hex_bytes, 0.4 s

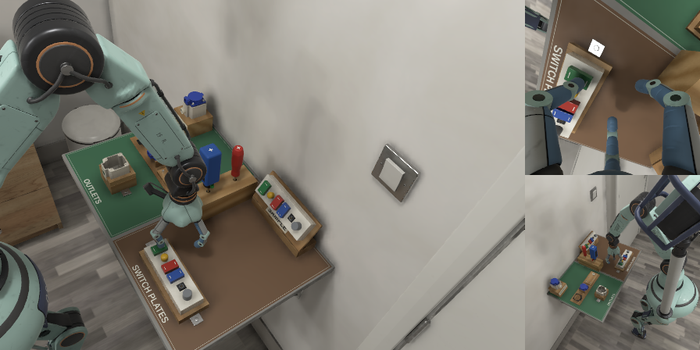R -74 910 596, -2 100 -2, 82 3 57, 80, tips 0 -53 146, 40 23 148, -39 23 148. Base. Camera 1776, 10 74 66, 99 -14 0

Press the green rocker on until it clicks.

80667B6158008008004D08007C2811800800800800800800800800800
